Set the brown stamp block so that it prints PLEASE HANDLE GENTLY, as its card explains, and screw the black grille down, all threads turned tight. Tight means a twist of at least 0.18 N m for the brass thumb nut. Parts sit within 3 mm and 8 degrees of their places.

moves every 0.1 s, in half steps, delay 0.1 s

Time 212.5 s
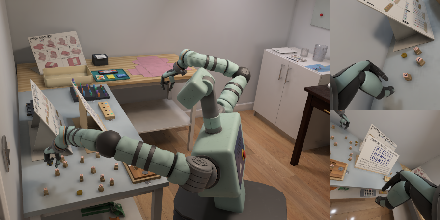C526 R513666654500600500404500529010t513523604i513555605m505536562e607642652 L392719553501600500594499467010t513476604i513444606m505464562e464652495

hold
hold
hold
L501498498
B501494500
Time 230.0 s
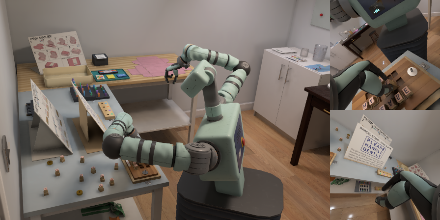C526 R518666680500600500405500530010t513523604i513555605m505536562e612642676 L485727584496597478408488462003t513471604i513449605m506463556e465668516

L503502503
L504498505502500499500
L502498499511500496500
L500500492520500492500
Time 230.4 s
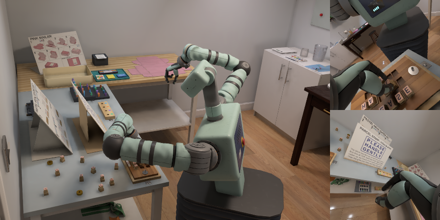C526 R518666680500600500405500530010t513523604i513555605m505536562e612642676 L485729585496597478408488462003t514472605i513449605m506463556e465669517

L496500489524500490500
L496502489524500490500
L498504488520500492500
L498506488517500493500
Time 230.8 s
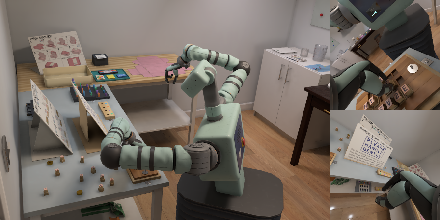C526 R518666679500600500404500530010t513523604i513555605m505536562e612642676 L485729584503600495408500461003t514472605i513449605m506463556e464676508

L500506492511500495500
L500504494
L501502496t499495498i500506498
hold
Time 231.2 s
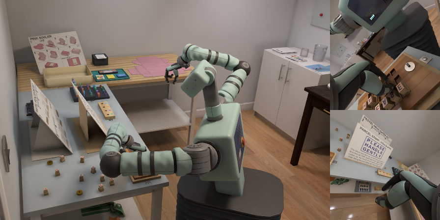C526 R518666680500600500405500530010t513523604i513555605m505536562e612642676 L485731583507600503408507461003t514471605i513449605m506463556e464680503

hold
hold
Lt500496499i500504499
Lt500499500i500501500
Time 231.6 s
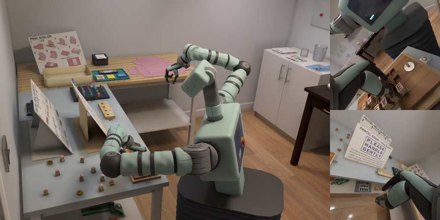C526 R518666680500600500405500530010t513523604i513555605m505536562e612642676 L485731583507600503408507461003t513471604i513449605m506463556e464680503

Lt500501500i500499500
Lt500501500i500499500
Lt500502500i500498500
Lt500503500i500498500
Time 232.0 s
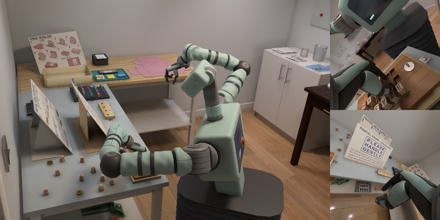C526 R518666680500600500405500530010t513523604i513555605m505536562e612642677 L485731583507600503408507461005t513472604i513447605m506463556e464680503

hold
Lt500503500
L499492498t500503500
L497468497500498500500e498476501
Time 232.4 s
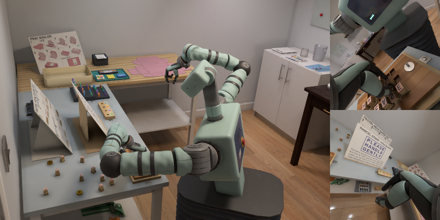C526 R519666680500600500405500530010t513523604i513555605m505536562e612642676 L485731583506600503408507461007t513473604i513445605m506463556e464680503

L489446493500492500500t501503501
L453452477498470501500t500501501m500500502
L410470461496444501500m500500504
L389486451494430502500m500500504
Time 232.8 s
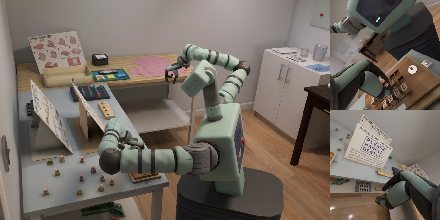C526 R518666680500600500404500530010t513523604i513555605m505536562e612642676 L480723581506600503413506452010t513477605i513445605m506463556e464674499

L381494447494426502500m499500504e515480435
L379496447497424503500e516480443
L378496450497422503500e515486454
L380496449495424506500m500500501e513486467
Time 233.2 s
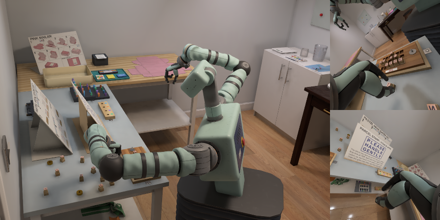C526 R518666679500600500405500530010t513523604i513555605m505536562e612642676 L454721570504600502451503413010t513476605i513445605m505463561e468669484

L384498450495426506500m500500501e510484478
L396504455497432505500e505488490
L414516464499444504500
L447534477499466504500
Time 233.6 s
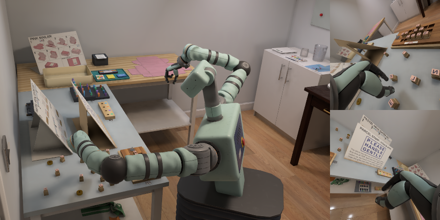C526 R518666679500600500405500530010t513523604i513555605m505536562e612642676 L428722559502600500505500400009t513476605i513445605m505464562e470666479

L480552489499486503500
L495548497
L500534500
L503516501501500502500
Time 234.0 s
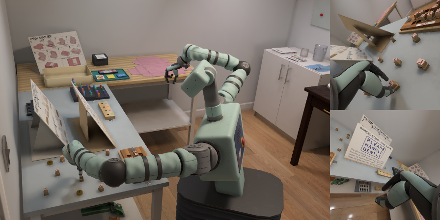C526 R518666679500600500405500530010t513523604i513555605m505536562e612642676 L420732556501600500521500402009t513476605i513445605m505464562e469670479

hold
hold
hold
hold
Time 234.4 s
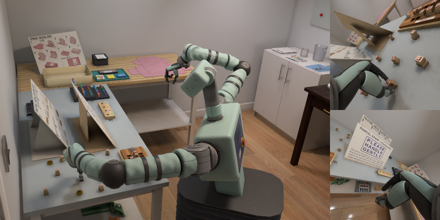C526 R518666679500600500405500530010t513523604i513555605m505536562e612642676 L420734556500600500521500402009t513476605i513445605m505464562e469672479

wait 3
Lt500496500i500503500
Lt500493500i500505500
Li500505500
Lt500494500i501506500
Lt500496498i501504498
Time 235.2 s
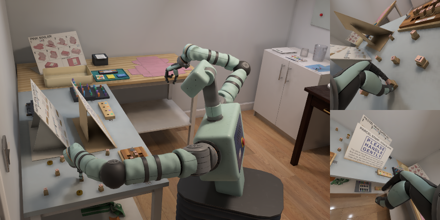C526 R518666679500600500405500530010t513523604i513555605m505536562e612642676 L420734556500600500521500402004t513472605i513448606m505463562e469672480

Lt500494497i501507497m500500498
L503494497m500500497
L503468497i501505499
L506442500500502500500m500500497
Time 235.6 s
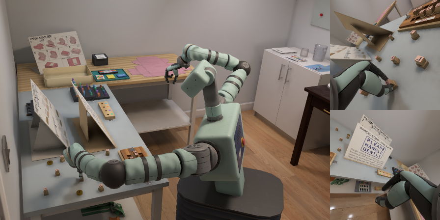C526 R518666679500600500405500530010t513523604i513555605m505536562e612642676 L421734556500600500521500402003t512472604i513449605m505463560e469672479

L530430510498516501500
L558432520494534502500e501464504
L591456531490554501500t501494499i500506498m500500498
L617482539485568500500
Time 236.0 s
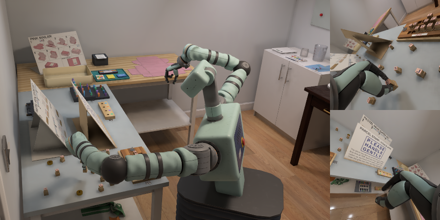C526 R518666679500600500405500530010t513523604i513555605m505536562e612642676 L427721558499600498508498400003t512471604i514449606m505463558e470665478

L625496545485574498500
L627498545484576495500
L626498543483574493500e481494569
L622498542485572492500e482494579
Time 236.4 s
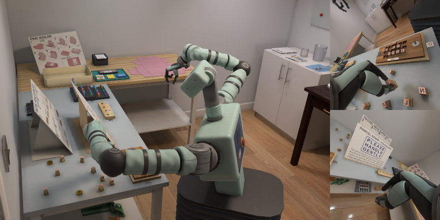C526 R518666679500600500405500530010t513523604i513555605m505536562e612642676 L452719567495599488456487411003t512472605i513449605m505463556e468663485

L612498537487564491500e485498582
L597500531487556491500
L581500525487546491500
L565500520489536493500
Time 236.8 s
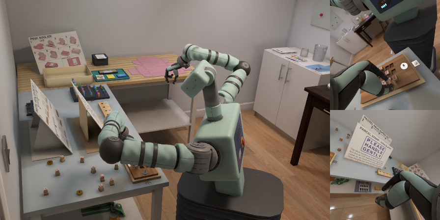C526 R518666680500600500405500530010t513523604i513555605m505536562e612642676 L476719575492598480419482443003t512472605i513449605m505463556e465662501

L548504514494526494500
L532506509497518497500
L518504503499510498500
hold
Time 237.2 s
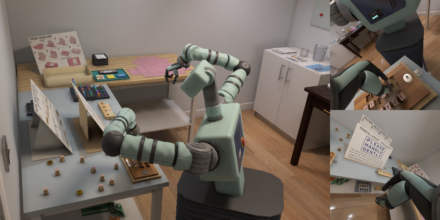C526 R518666680500600500405500530010t513523604i513555605m505536562e612642676 L487720579491597476409483463003t512472605i513449605m505463556e465662512

L501498498
hold
hold
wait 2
L499516498495498497500t502494498
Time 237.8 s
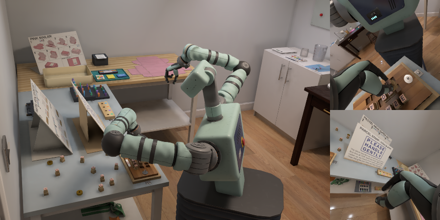C526 R518666680500600500405500530010t513523604i513555605m505536562e612642676 L488720579492597476408483464003t512472605i513449605m505463556e465663513

L499532498492498496500
L499532498496498499500
L501522497
L503512497
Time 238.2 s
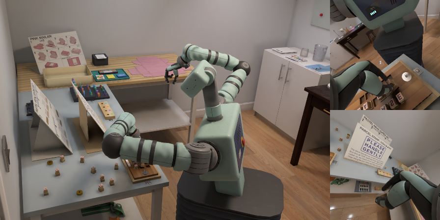C526 R518666680500600500405500530010t513523604i513555605m505536562e612642676 L487727579493596473408483464003t514472604i513449605m505463556e464666514

L502506499
L503502503
L504500507502500499500
L503498501511500495500
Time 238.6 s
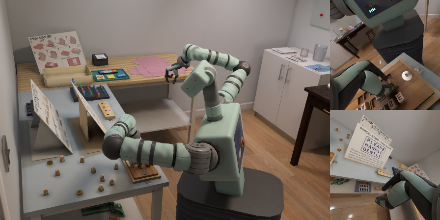C526 R518666680500600500405500530010t513523604i513555605m505536562e612642676 L488728580493596473408483464003t514472604i513449605m505463556e464668515

L498498492520500492500
L496500487524500490500
L498502486524500490500
L498504488520500492500e501522462
